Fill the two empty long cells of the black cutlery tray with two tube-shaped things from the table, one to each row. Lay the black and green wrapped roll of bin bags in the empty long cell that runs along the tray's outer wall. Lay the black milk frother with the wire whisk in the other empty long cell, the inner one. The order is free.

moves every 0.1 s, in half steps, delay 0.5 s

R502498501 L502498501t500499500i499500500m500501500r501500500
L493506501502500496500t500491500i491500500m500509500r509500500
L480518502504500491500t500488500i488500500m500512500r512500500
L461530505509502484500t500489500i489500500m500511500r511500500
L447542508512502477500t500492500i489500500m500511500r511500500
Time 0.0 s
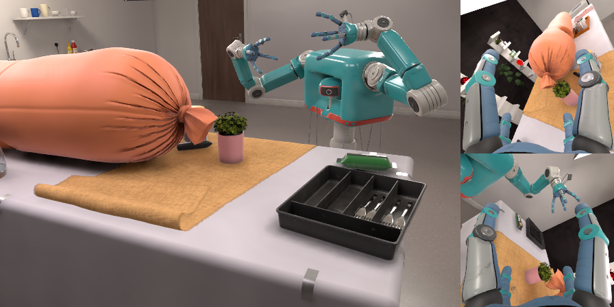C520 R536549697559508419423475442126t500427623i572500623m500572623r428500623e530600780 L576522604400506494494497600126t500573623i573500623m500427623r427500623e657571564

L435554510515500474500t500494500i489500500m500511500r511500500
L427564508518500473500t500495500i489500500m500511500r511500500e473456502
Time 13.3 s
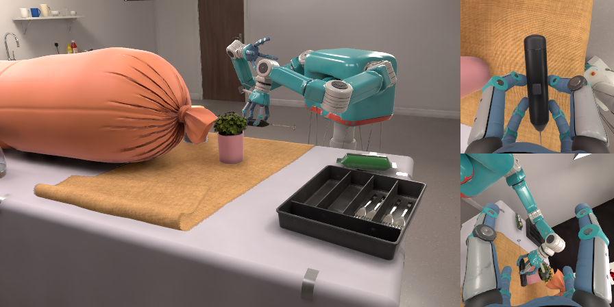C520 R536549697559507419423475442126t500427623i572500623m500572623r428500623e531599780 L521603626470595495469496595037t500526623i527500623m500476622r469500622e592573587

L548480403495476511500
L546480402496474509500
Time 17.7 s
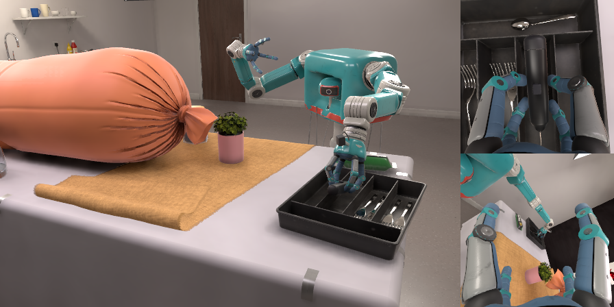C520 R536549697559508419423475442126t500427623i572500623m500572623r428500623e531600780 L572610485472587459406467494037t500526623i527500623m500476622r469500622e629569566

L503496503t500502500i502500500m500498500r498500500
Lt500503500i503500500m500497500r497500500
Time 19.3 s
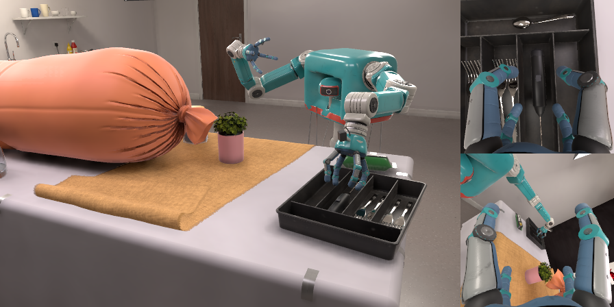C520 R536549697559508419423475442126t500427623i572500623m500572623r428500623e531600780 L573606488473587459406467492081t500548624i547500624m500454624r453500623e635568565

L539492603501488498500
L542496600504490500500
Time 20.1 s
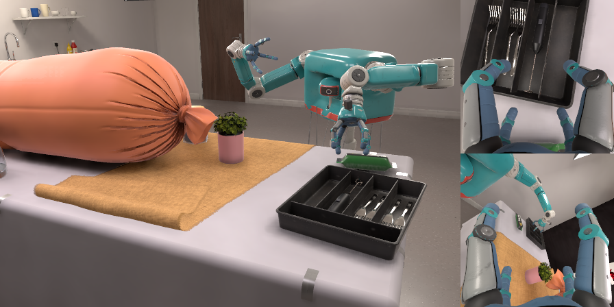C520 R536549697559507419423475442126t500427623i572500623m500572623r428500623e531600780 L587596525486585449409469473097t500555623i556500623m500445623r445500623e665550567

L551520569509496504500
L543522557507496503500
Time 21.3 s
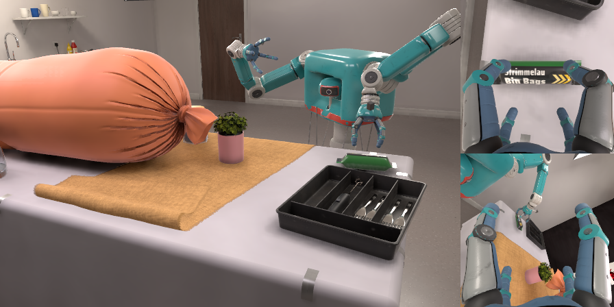C520 R536549697559508419423475442126t500427623i572500623m500572623r428500623e530600780 L612607565486590458414468461097t500555623i556500623m500445623r445500623e680518588

hold
hold
hold
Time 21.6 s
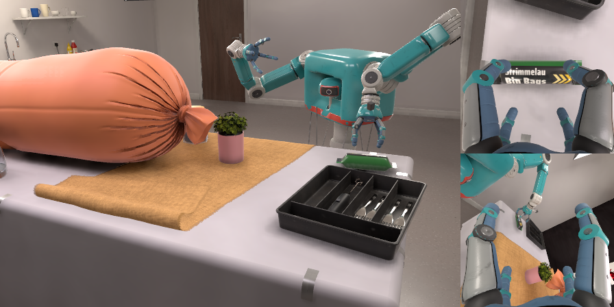C520 R536549697559508419423475442126t500427623i572500623m500572623r428500623e530600780 L612607565486590458414469461097t500555623i556500623m500445623r445500623e680518588

L500512494t500493500i495500500m500504500r505500500
L499526487
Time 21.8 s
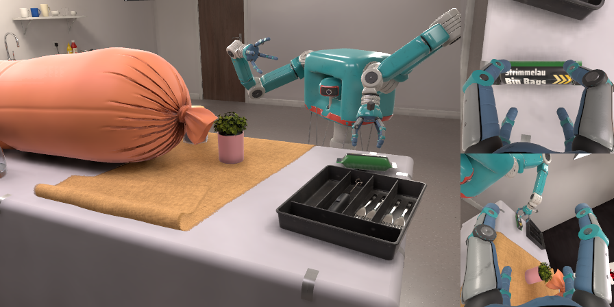C520 R536549697559508419423475442126t500427623i572500623m500572623r428500623e530600780 L612607564486590458414469461097t500555623i556500623m500445623r445500623e680518588

L498532484i495500500m500504500r505500500
L497530486t500499500i495500500m500504500r505500500
L497528486i495500500m500504500r505500500
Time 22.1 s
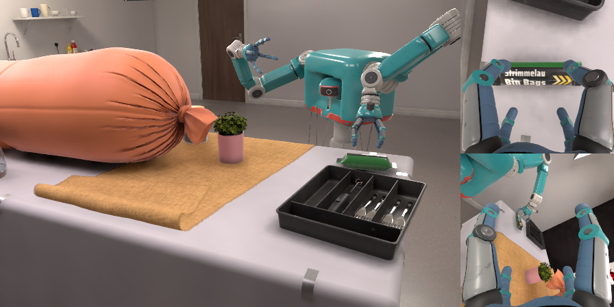C520 R536549697559508419423475442126t500427623i572500623m500572623r428500623e530600780 L612607564486590458413469461097t500555623i556500623m500445623r445500623e679519588

L498526488500502500500t500499500i495500500m500504500r505500500
L498522488t500498500i495500500m500505500r505500500
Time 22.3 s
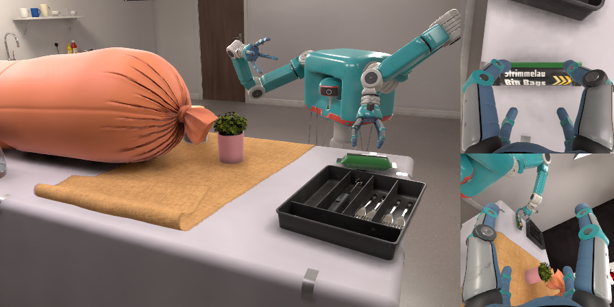C520 R536549697559508419423475442126t500427623i572500623m500572623r428500623e530600780 L612608564486590458414469461095t500554623i555500623m500445623r445500623e679519587

L498518490t500497500i495500500m500505500r505500500
L499514493t500497500i495500500m500505500r505500500
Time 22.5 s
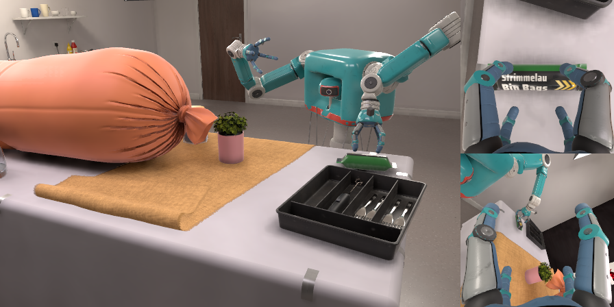C520 R536549697559508419423475442126t500427623i572500623m500572623r428500623e530600780 L612612562486590458413469461088t500549623i551500623m500448623r449500623e678522585

L499510493t500496500i495500500m500505500r505500500
L499506497t500495500i501500500m500505500r505500500
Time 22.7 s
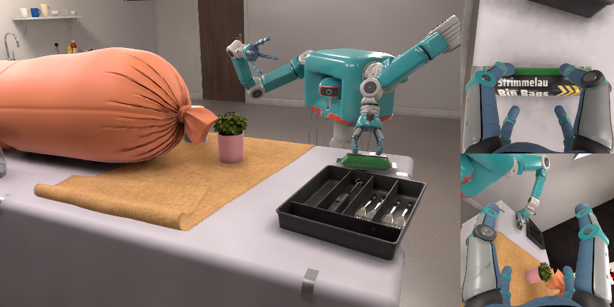C520 R536549697559508419423475442126t500427623i572500623m500572623r428500623e530600780 L611615560486590458413469461086t500549623i549500623m500450623r452500623e677524582

Lt500495500i501500500m500505500r499500500
Lt500497499i494500499m500504499r504500499
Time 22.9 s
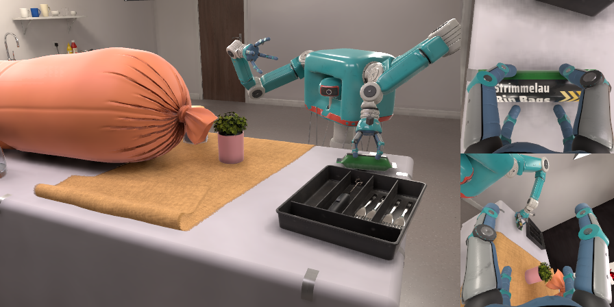C520 R536549697559508419423475442126t500427623i572500623m500572623r428500623e530600780 L611618559486590458413469462082t500548623i546500623m500452623r454500623e676526580

Lt500491498i483500497m500513497r514500497
Lt500485497i475500494m500522494r523500494
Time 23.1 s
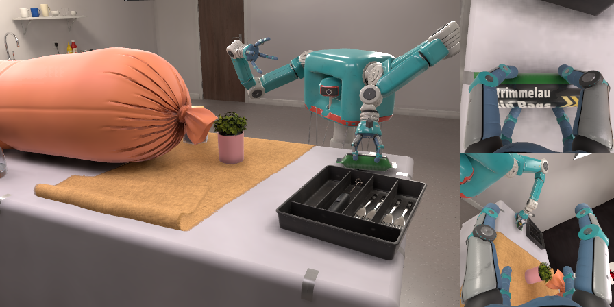C520 R536549697559508419423475442126t500427623i572500623m500572623r428500623e530600780 L611620558486590458413469462078t500546623i543500623m500455623r457500623e675528579

L502498501t500483497i474500494m500524494r524500494
L502496501
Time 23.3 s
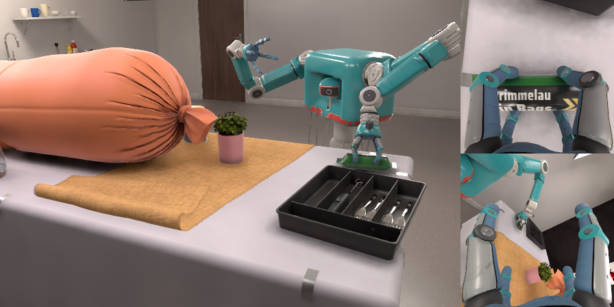C520 R536549697559508419423475442126t500427623i572500623m500572623r428500623e530600780 L610621557486590458413469462073t500544623i543500623m500457623r459500623e675529579

L503484503
L505468509
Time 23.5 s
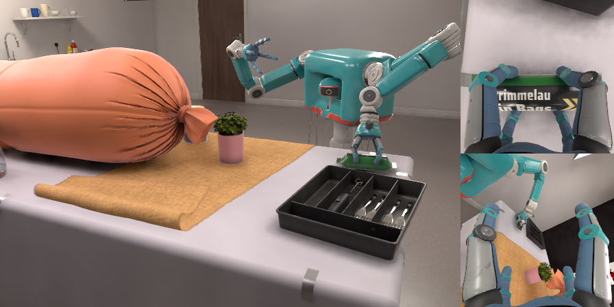C520 R536549697559508419423475442126t500427623i572500623m500572623r428500623e530600780 L610621557486590458413469462072t500544623i544500623m500458623r459500623e675529578

L505448515
L507434520
